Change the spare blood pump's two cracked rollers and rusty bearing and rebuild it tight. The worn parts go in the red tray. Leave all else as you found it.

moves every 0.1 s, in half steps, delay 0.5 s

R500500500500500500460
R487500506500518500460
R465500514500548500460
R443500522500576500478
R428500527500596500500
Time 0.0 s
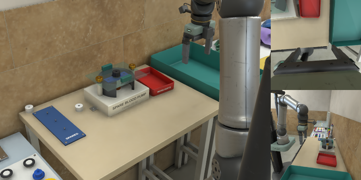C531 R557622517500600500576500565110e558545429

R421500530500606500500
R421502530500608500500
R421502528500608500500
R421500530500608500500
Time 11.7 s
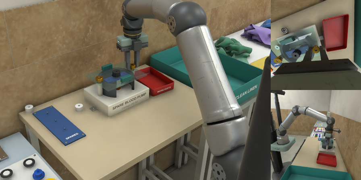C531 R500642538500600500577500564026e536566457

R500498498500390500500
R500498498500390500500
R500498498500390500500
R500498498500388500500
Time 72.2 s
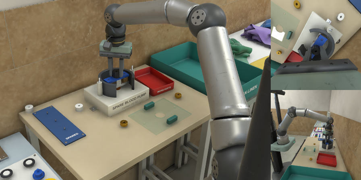C531 R485645525500600500402500518027e550570464

R500500500500500500511
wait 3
R500500500500504500500
R500500500500540500500
R500500500500584500500
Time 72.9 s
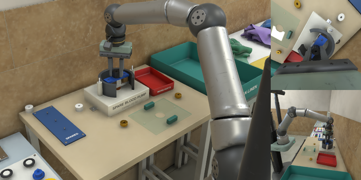C531 R485645525500600500402500517035e550570464

R500498500500604500500
R502498500500608500500
R500500500500608500500
R500500500500608498500
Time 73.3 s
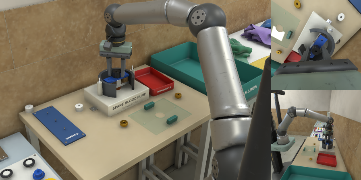C531 R485645525500600500403500523038e549569463

R500498500500608498500
R500500500500608500500
R500500500500608500500
R500500500500608500500e486496489
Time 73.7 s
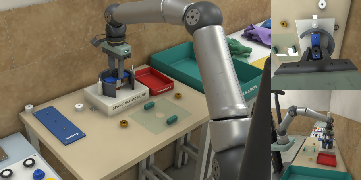C531 R485645526500600500447500585038e544566460

R500500500500608500500
R500500500500608500500
R498500500500608500500
R500500500500608500500
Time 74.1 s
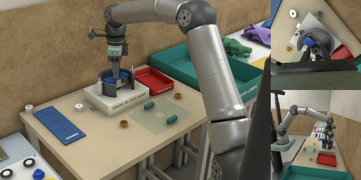C531 R485644525500600500527500596038e539565456

R502500500500608500500
R500498498500608500500
R500500500500608500500
R500500500500608500500
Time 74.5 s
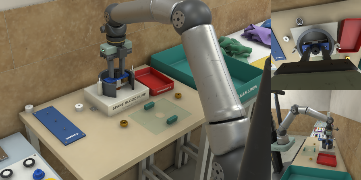C531 R485644525500600500589500545038e535564453

R500500500500608500500
R500500500500610498500
R500500500500610498500e485502493
R500500500500608500500
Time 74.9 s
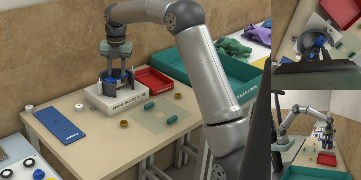C531 R485644525500600500593500464038e531564450

R502498500500608500500
R498500500500604500500
R498500500502570500500
R500500500500528500500
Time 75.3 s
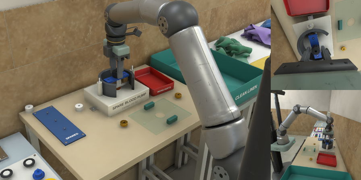C531 R485644525500600500536500407038e527564448

hold
R502502500500500500462
hold
R500500500
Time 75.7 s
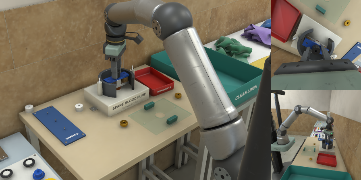C531 R485644525500600500466500406038e524564446

hold
R500500500500496500500
R500500500500462500500
R500500500500418500500
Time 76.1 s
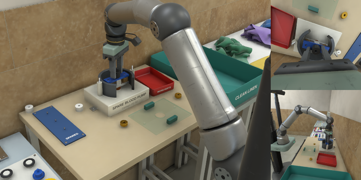C531 R485644525500600500454500411029e523564446

R500500500500396500500
R500500500500392500500
R500500500500392500500
R500500500500392500500
R500500498500392500500
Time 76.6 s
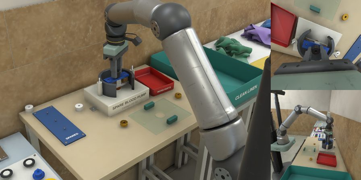C531 R485644525500600500474500404029e525564447

R500500498500392500500
R500500498500392500500
R500500498500392500500
R500500498500392500500
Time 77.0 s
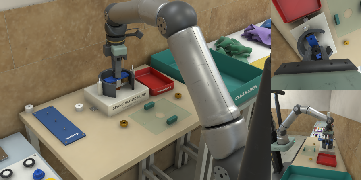C531 R485644526500600500553500415029e529564449

R500500498500390500500
R500500498498390500500e527504517
R502500498498392500500
R502500498498392500500
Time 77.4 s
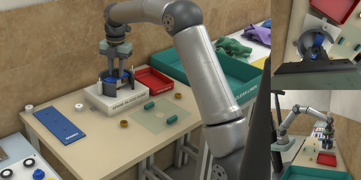C531 R485644526500600500598500482029e533564452

R502500498498392500500
R502500498498392500500
R502500498498392500500
R502500498498392500500
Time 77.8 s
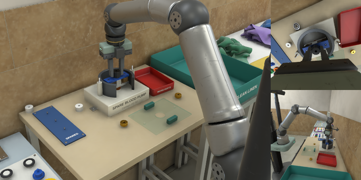C531 R485644526500600501579500561029e538564455

R502500498498392500500
R502500500498390500500
R502498500498390498500
R502498500500392498500
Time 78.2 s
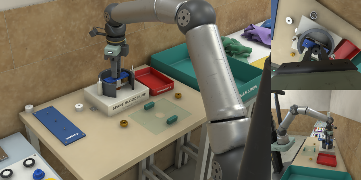C531 R485644525500600501508499600029e542565458

R502498500500394500500e525514519
R502498500500430500500
R502498500500474500500
hold
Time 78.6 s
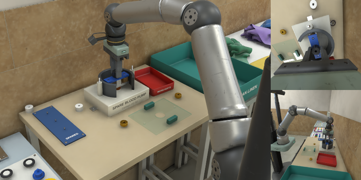C531 R485644525500600500432500573029e546567461

hold
R502498500500500500510
hold
R500500500
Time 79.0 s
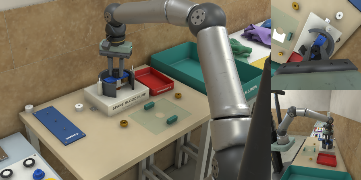C531 R485644525500600500402500519029e550569464

hold
R500502500500518500500
R500502500500560500500
R498500500500596500500
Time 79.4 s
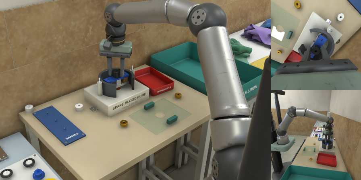C531 R485644525500600500402500518039e550569464

R498498500500608500500
R500500500500608500500
R500500500500608500500
R500500500500608500500
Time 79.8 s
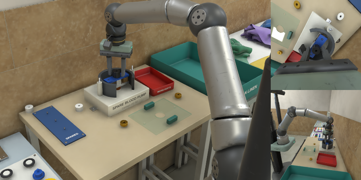C531 R485644525500600500405500530039e549569463

R500500500500608500500
R500500500500608500500
R500500500500608500500
R500500500500608500500e485498491
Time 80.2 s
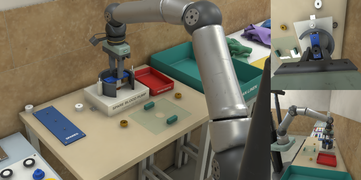C531 R485644525500600500456500590039e544566459

R500500500500610500500
R500500500500610500500
R498500500500608500500
R500500500500608500500
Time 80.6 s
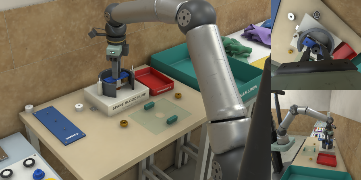C531 R485644525500600500537500593039e539564455

R500500500500608500500
R500500500500608500500
R500500500500608500500
R500500498500608500500
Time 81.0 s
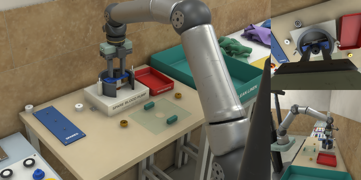C531 R485644525500600500594500535039e535564453

R500500500500608500500
R500502500500608500500
R500502500500608500500
R500500500500608500500
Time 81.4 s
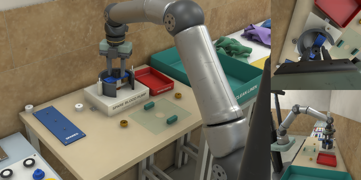C531 R485644526500600500589500455039e530564450

R500500500500608500500e485500491
R500500500500592498500
R500500500500548498500
R500500500500514500500
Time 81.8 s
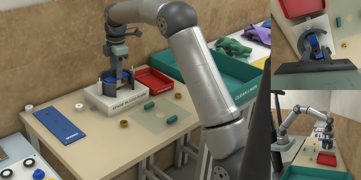C531 R485644525500600500526500403039e526564448

hold
R502500500500500500461
hold
hold
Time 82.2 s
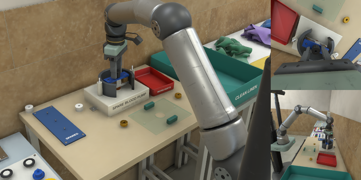C531 R485644525500600500456500410039e523564446

hold
R500500500500482500500
R500500500500440500500
R500500500500404500500
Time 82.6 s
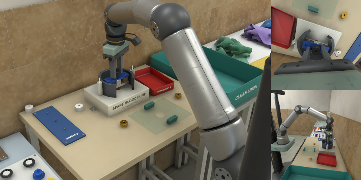C531 R485644525500600500454500411028e523564446

R500500500500392500500
R500500500500392500500
R500500500500392502500
R500500500500392502500
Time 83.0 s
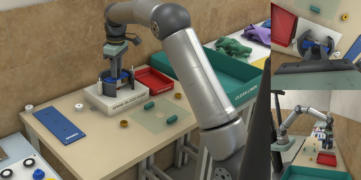C531 R485644525500600500473500404028e524564447

R500500498500392500500
R500500498500392500500
R500500498500390500500
R500500498500390500500
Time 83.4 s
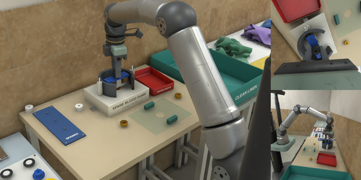C531 R485644526500600500544500410028e527564448

R500500498498392500500e527504517
R500500498498392500500
R502500498498392500500
R502500498498392500500
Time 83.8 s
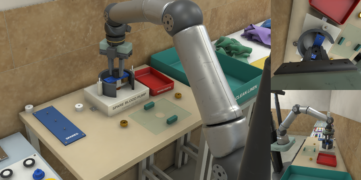C531 R485644526500600500598500483028e532564451

R502500498498392500500
R502500498498392500500
R502500498498392500500
R502500498498392500500
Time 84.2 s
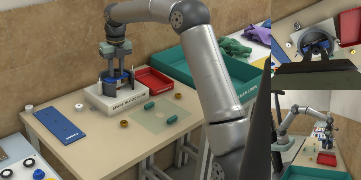C531 R485644526500600501579500561028e537564455

R502500498498390500500
R502500500498392500500
R502500500498392500500
R502500500500392500500
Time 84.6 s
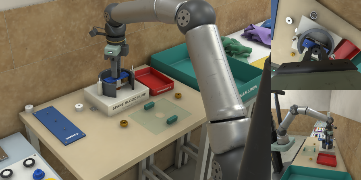C531 R485644525500600501509499600028e541565457

R502500500500392500500e525514521
R502500500500408498500
R502500500500452500500
R502500500500486500500
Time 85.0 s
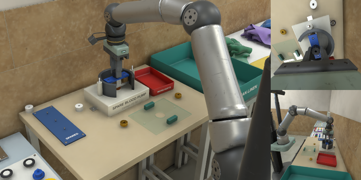C531 R485644525500600500440500580028e545567460

hold
hold
R502500500500502500510
hold
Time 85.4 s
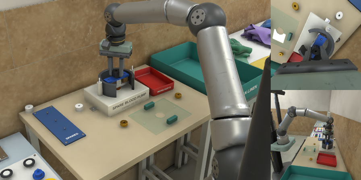C531 R485644525500600500402500521028e549569464

hold
hold
R498500500500518500500
R498500500500560500500
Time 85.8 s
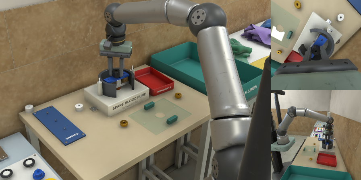C531 R485644525500600500402500518028e550569464

R500500500500594500500
R500500500500608500500
R500500500500610498500
R500500500500608500500
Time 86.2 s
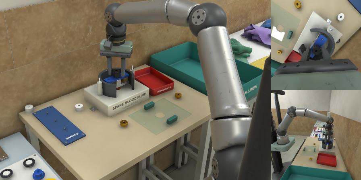C531 R485644525500600500402500520038e550569464

R500498500500608500500
R500500500500608500500
R498500500500608500500
R500500500500608500500e485496491
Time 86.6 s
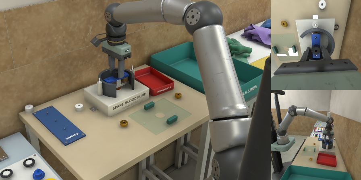C531 R485644525500600500439500579038e546567461

R500500500500608500500
R500500500500608500500
R498500500500608500500
R500500500500608500500
